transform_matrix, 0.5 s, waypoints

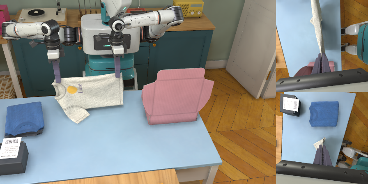R 394 -285 979, 12 1 -99, -99 -4 -12, 4. L 381 4 979, 12 1 -99, -99 -5 -12, 4. Base. Camera 1535 -118 1788, -77 15 -62, 16 99 4
right matrix: 0.045 -0.992 0.119 0.394 -0.999 -0.044 0.011 -0.285 -0.006 -0.120 -0.993 0.979; gripper: 0.004
left matrix: 0.049 -0.992 0.118 0.381 -0.999 -0.048 0.008 0.004 -0.002 -0.119 -0.993 0.979; gripper: 0.004
base: 0.000 0.000 0.000

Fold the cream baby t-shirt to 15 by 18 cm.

right matrix: 0.045 -0.992 0.117 0.364 -0.999 -0.045 0.008 -0.311 -0.002 -0.117 -0.993 1.024; gripper: 0.003
left matrix: 0.049 -0.992 0.117 0.349 -0.999 -0.049 0.007 -0.022 -0.001 -0.117 -0.993 1.025; gripper: 0.000
